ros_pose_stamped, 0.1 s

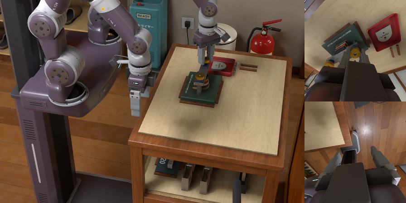R 299 -175 194, -1 0 -100, 0 -100 0, 94. L 439 252 117, 0 -1 -100, 69 73 -1, 31. Base. Camera 659 -1408 1162, -20 77 -60, 97 25 -1
right_pose: {position: {x: 0.2990, y: -0.1748, z: 0.1944}, orientation: {x: 1.000, y: 0.000, z: -0.003, w: 0.001}}
right_gripper: {position: 0.0940}
left_pose: {position: {x: 0.4394, y: 0.2516, z: 0.1166}, orientation: {x: -0.369, y: -0.929, z: 0.004, w: 0.000}}
left_gripper: {position: 0.0306}
base: {forward: 0.0000, left: 0.0000, turn_left: 0.000}

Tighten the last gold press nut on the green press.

right_pose: {position: {x: 0.2990, y: -0.1750, z: 0.1943}, orientation: {x: 1.000, y: 0.000, z: -0.003, w: 0.001}}
left_pose: {position: {x: 0.4394, y: 0.2514, z: 0.1156}, orientation: {x: -0.598, y: -0.802, z: 0.003, w: 0.002}}
left_gripper: {position: 0.0213}
base: {forward: 0.0001, left: 0.0000, turn_left: 0.000}
